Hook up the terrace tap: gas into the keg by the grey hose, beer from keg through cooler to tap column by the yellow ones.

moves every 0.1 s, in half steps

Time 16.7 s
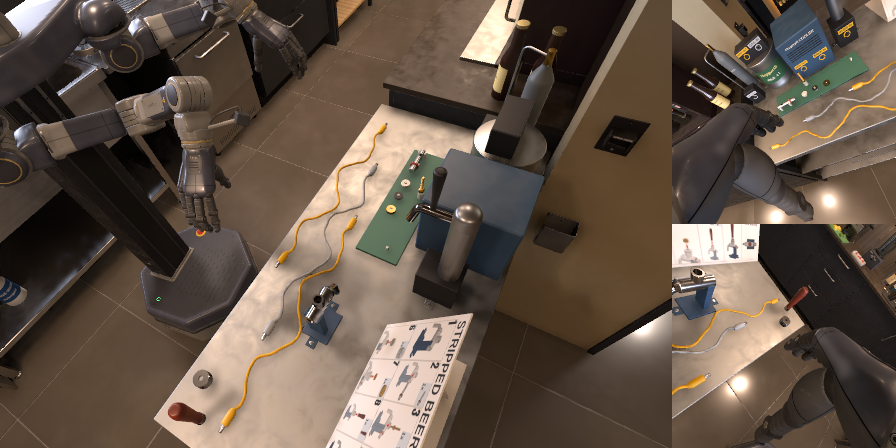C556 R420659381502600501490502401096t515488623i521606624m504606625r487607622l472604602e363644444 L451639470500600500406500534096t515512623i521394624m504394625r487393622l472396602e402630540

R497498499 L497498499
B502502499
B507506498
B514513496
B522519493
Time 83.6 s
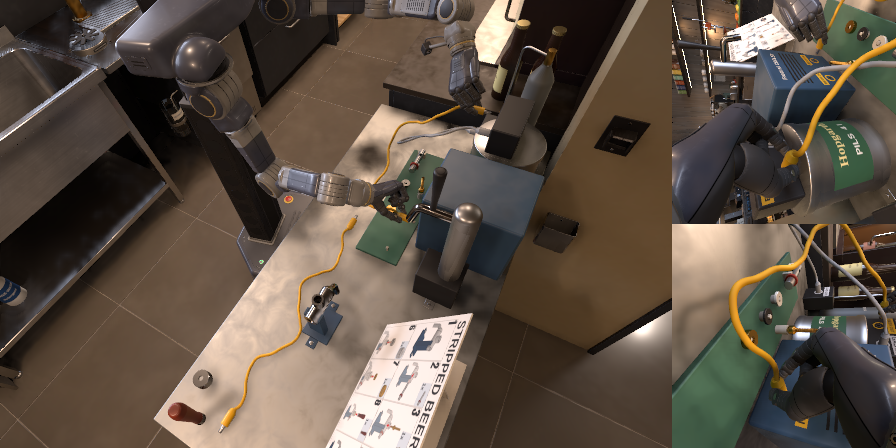C556 R523705399556576468551499586005t516531624i516557626m506545563r490543556l478541551e437701436 L573662448556576468550500586005t516469624i516443625m507455563r490457556l478458551e520640548

R508498499497498497500 L507498495502504504500
R512498497498498496500 L509498492
R511498495498498496500 L510498493501502502500
R508498494 L508498494
R507498495 L507498497
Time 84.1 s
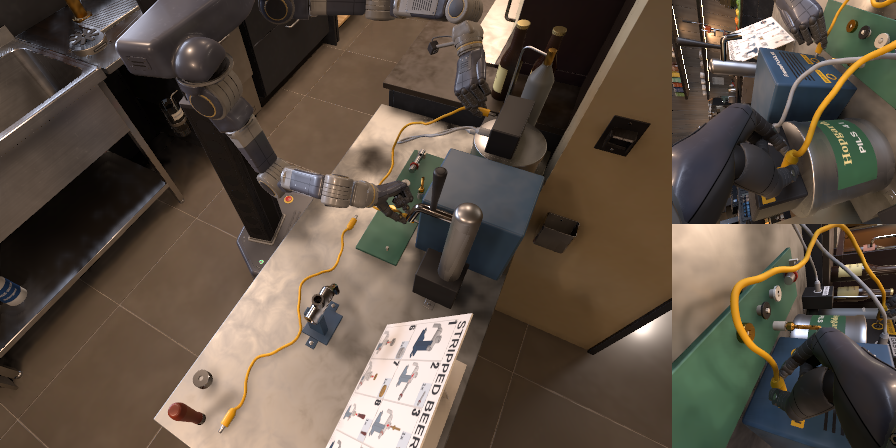C556 R527704398559574467549500587005t516531624i516557626m506545563r490543556l478541551e438701435 L576663446553578467552500585005t516469624i516443625m507455563r490457556l478458551e521639543

R506498498 L507498497
R506498498 L505498496
R506498498 L505498496
R505498496 L504498498
L500498500
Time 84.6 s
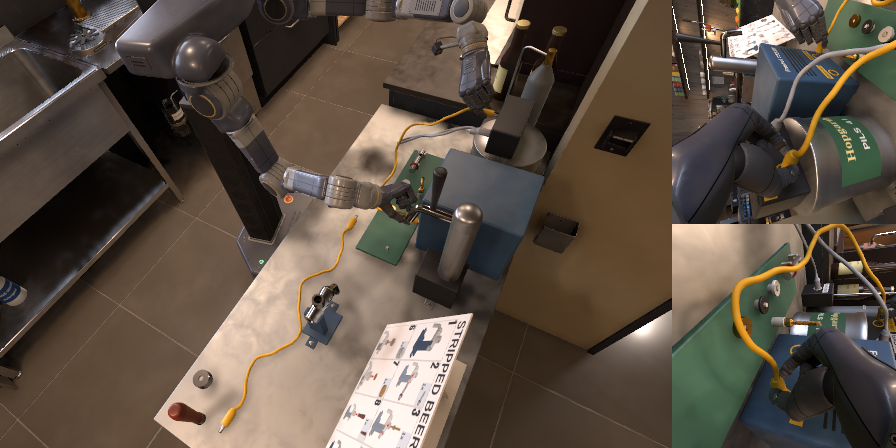C556 R529704397559574467549500587005t516531624i516557626m506545563r490543556l478541551e440700435 L579662444553578467552500585005t516469624i516443625m507455563r490457556l478458551e521638540

hold
hold
hold
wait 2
L497500503
hold
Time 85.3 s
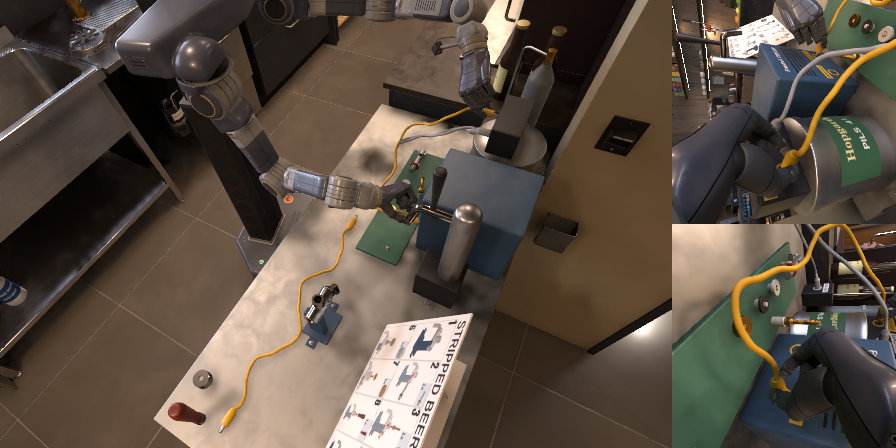C556 R529704397559574467549500587005t516531624i516557626m506545563r490543556l478541551e440700435 L578663445553578467552500585005t516469624i516443625m507455563r490457556l478458551e521638540

hold
L498498501
R500500500
R503500497 L502498499
R506498493 L508498499
R509498490 L513498499
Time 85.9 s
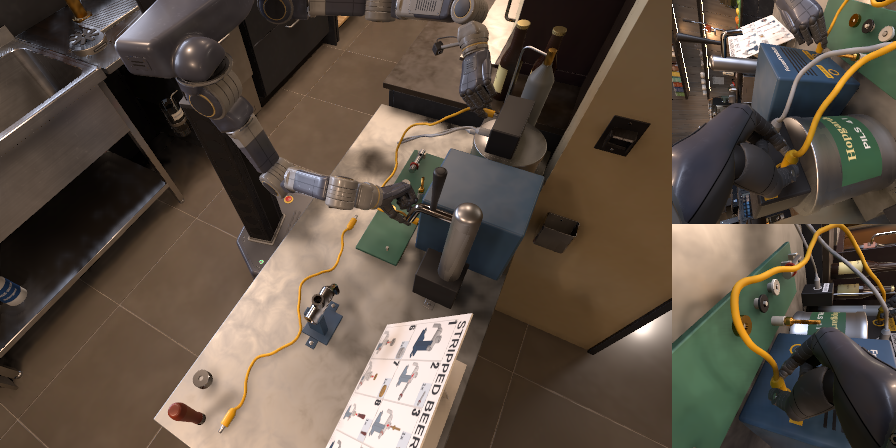C556 R529704397559574467549500587005t516531624i516557626m506545563r490543556l478541551e441700434 L579662444553578467553500585005t515469624i516443625m507455563r490457556l478458551e521638539

R510498489 L514500498
R511500491
R508502494 L508502499
R502500499t502532486 L504502500t502468486i507532482
R496500502 L499502503
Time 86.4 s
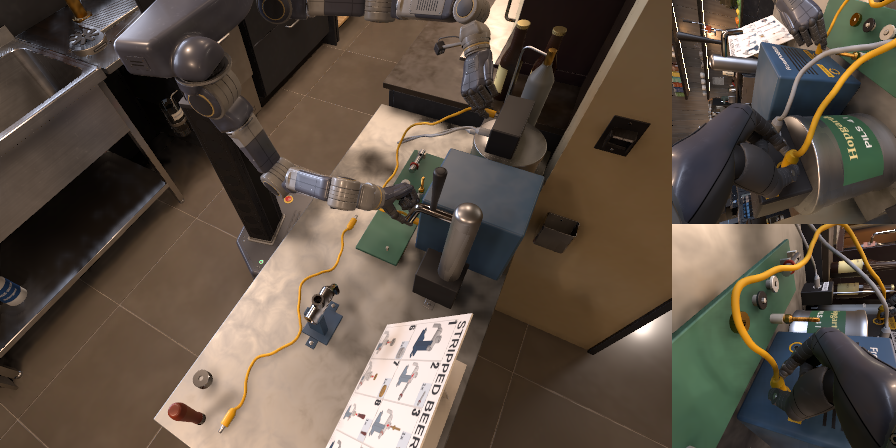C556 R530704396559574467549500587005t516531624i516557626m506545563r490543556l478541551e442699434 L580662444553578467553501585005t516469624i516443625m507455563r490457556l478458551e521638538

hold
hold
R498498501
hold
hold
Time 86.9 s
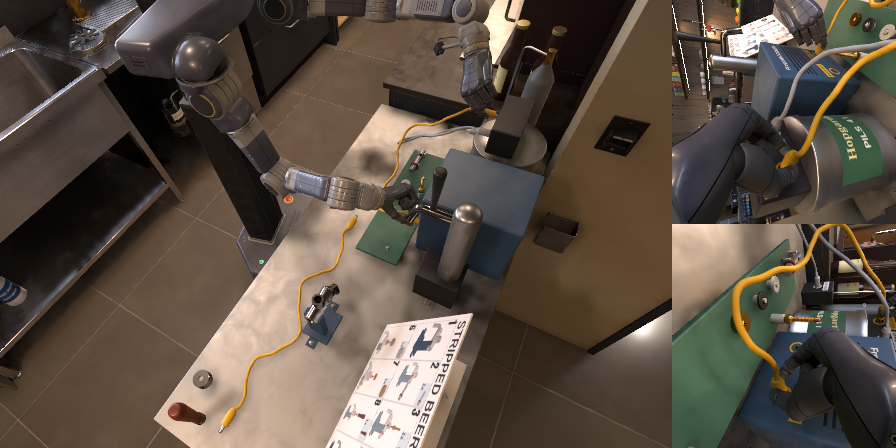C556 R530704396559574467549500587005t515531624i516557626m506545563r490543556l478541551e441700434 L579662444553578467553500585005t515469624i516443625m507455563r490457556l478458551e521638539

hold
L503498503
L506498504
L511500500
L514502498
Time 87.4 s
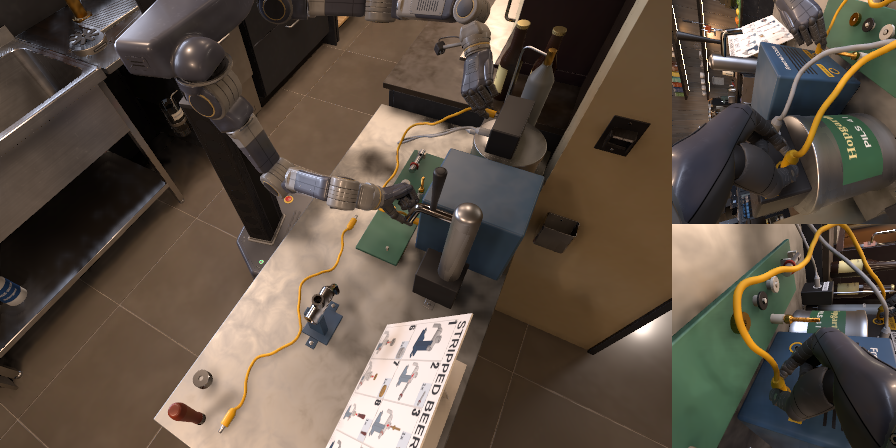C556 R530704396559574467549500587005t515531624i516557626m506545563r490543556l478541551e441700434 L580662444553578467553500585005t515469624i516444625m507455563r490457556l478458551e521638538

L512502497
L507502495
L504498498
L504496498
L499496503
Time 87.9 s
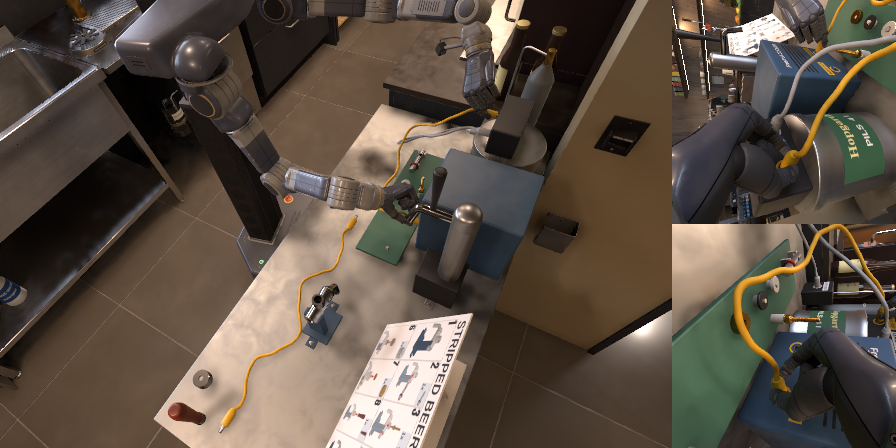C556 R530704396559574467549500587005t515531624i516557626m506545563r490543556l478541551e441700434 L580662443553578467553500585005t515469624i516444625m507455563r490457556l478458551e520638537

L493498505
L493500505
hold
R498498501
L494498502
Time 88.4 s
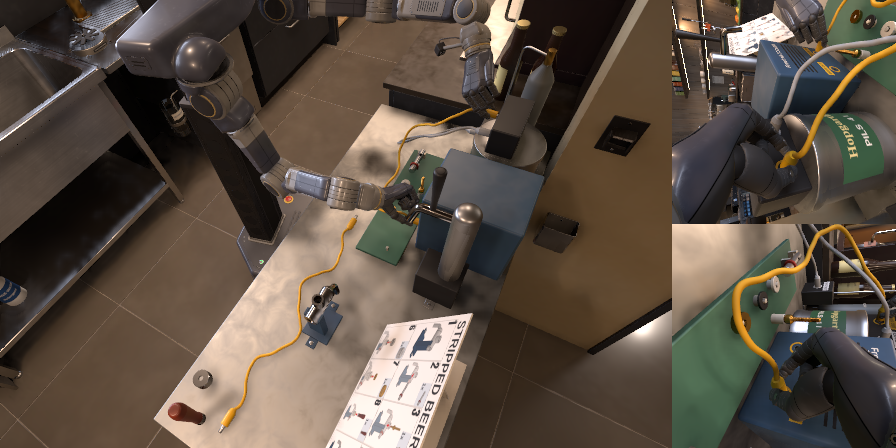C556 R530704396559574467549500587005t515531624i516557626m506545563r490543556l478541551e441700434 L580663444553578467552500585005t514469624i516444625m507455563r490457556l478458551e521638538

Lt506468486
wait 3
Rt503523492i505475489 Lt504477492i505524489
Rt500507498i501492497 Lt501493499i501507498
Rt500499500i500501500 Lt500501500i500499500
Rt500498500i500502500 Lt500502500i500498500
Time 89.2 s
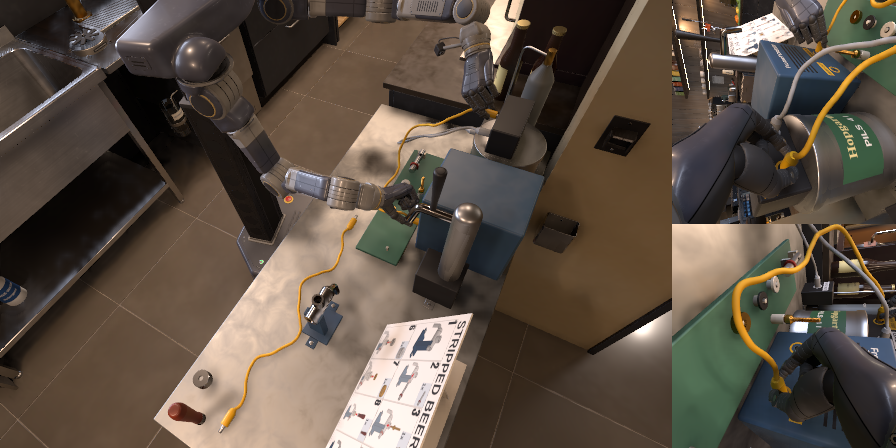C556 R530704396559574467549500587007t515530624i516558626m506545563r490543556l478541551e441700434 L580663444553578467552500585007t514471624i516442626m507455563r490457556l478458551e521638538

Rt500497500i500503500 Lt500503499i499497499
Rt500496500i499505500m500500501 Lt500504499i499496499m500500501r500500501
Rt500494500i499509499m500501503r500499502l500499504 Lt501505500i499491499m500500502r500501502l500501501
Rt500498500i499507499m500499506r500498506l500499503 Lt501501500i499493500m500501507r500502506l500502505
Ri500504500m500497506r500498504l501498506 Lt501499501m500501505r500501504l500501504
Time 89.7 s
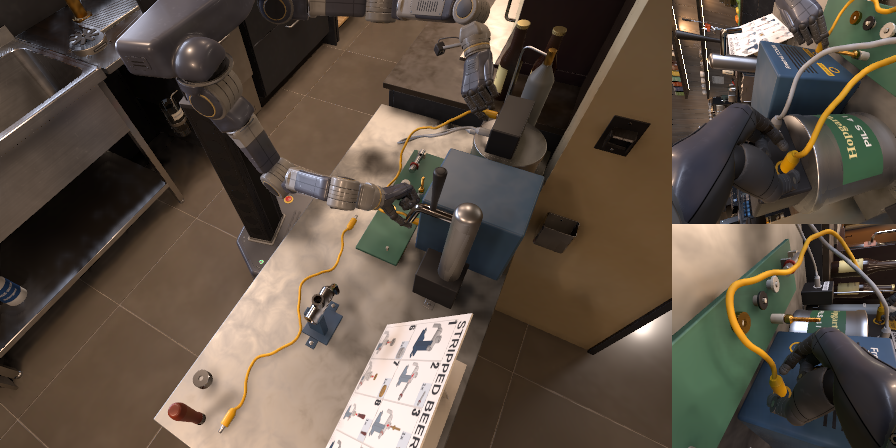C556 R530704396559574467549500587017t515524624i515567625m506545567r490541560l478540554e441700434 L580663444553578467552500585016t514476624i515433625m507456567r490459559l478460553e521638538

Rt500502500m500498506r500498506l501499504 Lm499501508r500501506l501501506
Rm500500505r500499505l500500503 L496498502499500498500r500501505
R493494503499502498500l500500502 L494496507497500493500m500500505r500501505l501501504
R487490506496504495500m500500502l500500502 L490492513493500488500r500500502l500500502e501510532
R475486508m500500501r500500501 L484486522493502488500r500500501
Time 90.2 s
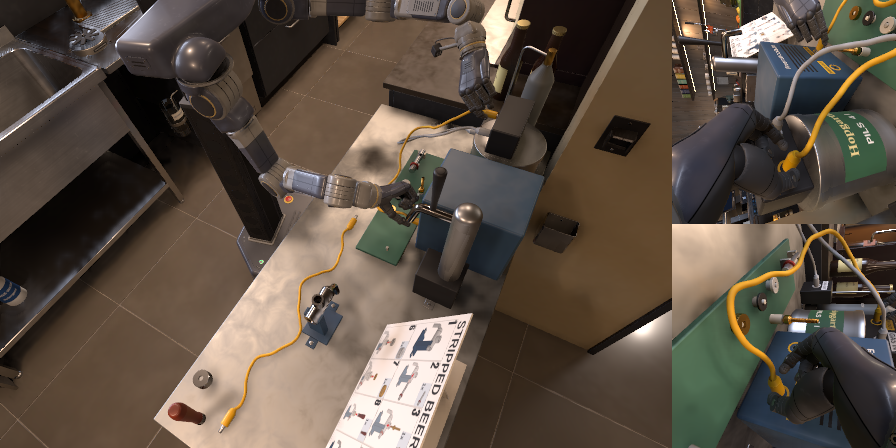C556 R528703397559572465551500586015t515526624i515568626m506543573r490540565l478539559e439700435 L579661445558574464553500585014t514474624i515432625m507457574r490460565l479461559e521640543

R464484507498502496500m500500501r500500501 L479484531495502493500l500500501
R462488497 L485490537498500496500
R468500488 L495500535
R480512489 L499512522
R489518494 L500518511
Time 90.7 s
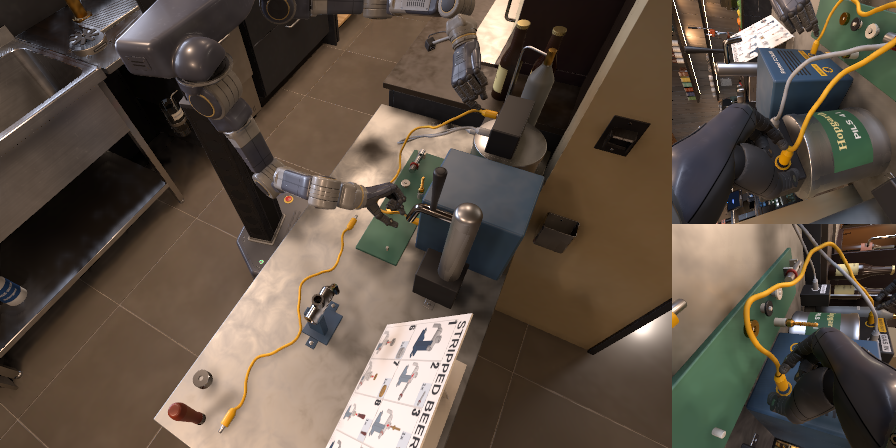C556 R521702395560571464551500586015t515526624i515568626m506544574r490540566l478540559e435702436 L577661453560571463553500585014t514474624i515432625m507457574r490460566l479461560e519643552

R497516497 L502516504
R501510497 L501508502
R505504496 L500504500
R508502494
R512500493
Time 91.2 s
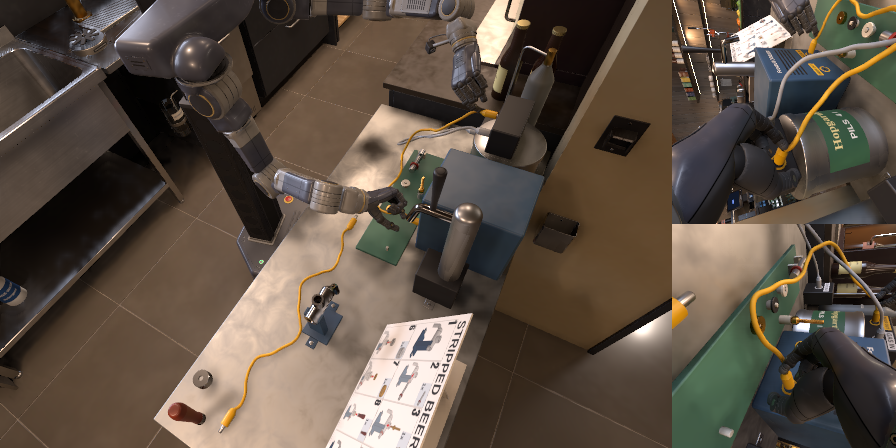C556 R522705394560572465551500586014t515526624i516567626m506544574r490540566l478540559e434702436 L577663453559571463553500585014t514474624i515432625m507457574r490460566l479461560e519644552

R514496492 Li501501501
R517496488i499500499
R520494485
R522492486
R522490486i497503501
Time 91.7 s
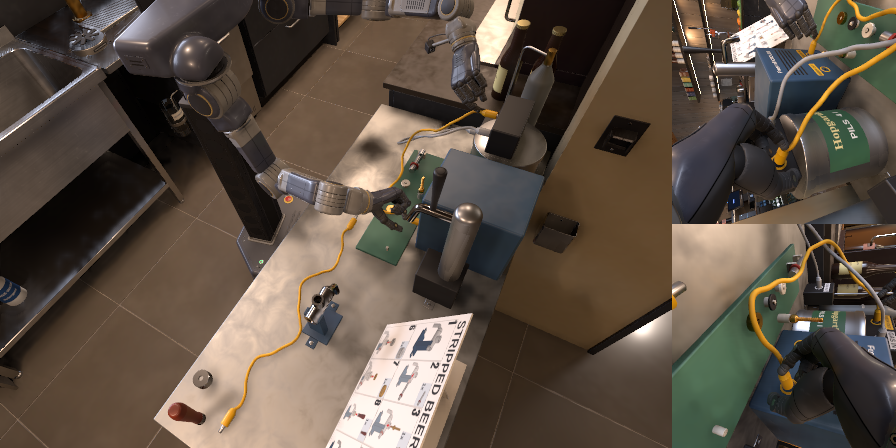C556 R524705394560573466549500587013t515526624i517564624m506544574r490540566l478540559e438701434 L577663453560571463553500585015t514474624i515432626m507457574r490460566l479461560e519644552

R520490487i497505502
R513492490i496506502 Li500502499
R512490486i496508502
R511490484i495508502
R510492483i495508501
